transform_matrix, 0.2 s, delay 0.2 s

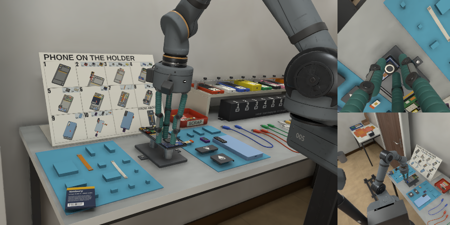R 386 -258 85, 1 -1 -100, 97 26 1, 29. Base. Camera 647 439 390, -34 -89 -30, -94 32 10
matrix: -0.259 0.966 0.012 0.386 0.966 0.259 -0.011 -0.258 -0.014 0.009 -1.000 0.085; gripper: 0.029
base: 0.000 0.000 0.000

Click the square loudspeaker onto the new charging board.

matrix: -0.259 0.966 0.003 0.386 0.966 0.259 -0.006 -0.260 -0.006 0.001 -1.000 0.080; gripper: 0.027
